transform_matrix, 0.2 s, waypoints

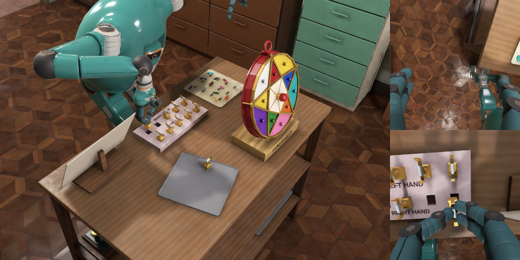R 359 -363 88, 0 0 -100, -16 -99 0, 0, tips 0 -10 144, 12 6 146, -12 8 146. L 362 379 211, 1 0 -100, 0 -100 0, 126, tips 0 75 145, 12 -74 147, -12 -74 147. Base. Camera 1063 -1255 1090, -35 64 -68, 87 50 2
right matrix: 0.986 -0.165 0.002 0.359 -0.165 -0.986 -0.003 -0.363 0.003 0.003 -1.000 0.088; gripper: 0.000; thumb: 0.000 -0.010 0.144; index: 0.012 0.006 0.146; middle: -0.012 0.008 0.146
left matrix: 1.000 0.000 0.008 0.362 0.000 -1.000 -0.002 0.379 0.008 0.002 -1.000 0.211; gripper: 0.126; thumb: 0.000 0.075 0.145; index: 0.012 -0.074 0.147; middle: -0.012 -0.074 0.147
base: 0.000 0.000 0.000

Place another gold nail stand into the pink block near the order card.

right matrix: 0.987 -0.158 0.003 0.359 -0.158 -0.987 -0.005 -0.362 0.003 0.005 -1.000 0.084; thumb: 0.000 -0.003 0.141; index: 0.012 0.002 0.144; middle: -0.012 0.003 0.144
left matrix: 1.000 0.000 0.009 0.362 0.000 -1.000 -0.001 0.379 0.009 0.001 -1.000 0.211
